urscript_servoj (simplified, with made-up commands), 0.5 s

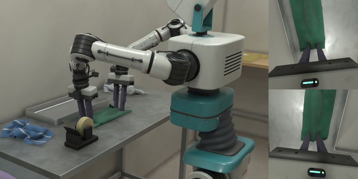R joints 103 17 -124 80 -60 59 -41, 503 -67 836, -7 16 -99, 100 1 -7, 27. L joints 104 32 -125 86 -64 61 -47, 502 167 836, -6 -15 -99, -100 -1 7, 27. Torso joints 335. Base. Camera -536 1354 1446, 53 -80 -28, -82 -57 3
right: servoj([1.8024, 0.2992, -2.1655, 1.3882, -1.0494, 1.0344, -0.7175])
right: rq_move(202)
left: servoj([1.8231, 0.5569, -2.1834, 1.4967, -1.1216, 1.0624, -0.8281])
left: rq_move(202)
set_torso([0.335])
set_base([0.000, 0.000, 0.0000])

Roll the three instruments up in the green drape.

right: servoj([1.8143, 0.3079, -2.1735, 1.4257, -1.0673, 1.0121, -0.6921])
right: rq_move(213)
left: servoj([1.8283, 0.5703, -2.1885, 1.5253, -1.1361, 1.0444, -0.8130])
left: rq_move(217)
set_base([0.000, 0.000, -0.0004])
